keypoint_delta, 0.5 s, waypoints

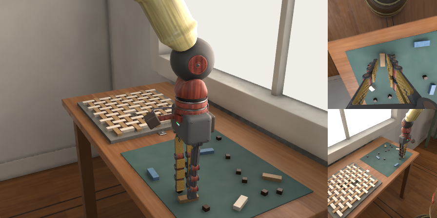R 51 431 624, 0 100 0, -32 0 95, 24. Camera 469, 0 38 93, 100 0 0

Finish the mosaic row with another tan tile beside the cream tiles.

R499513501
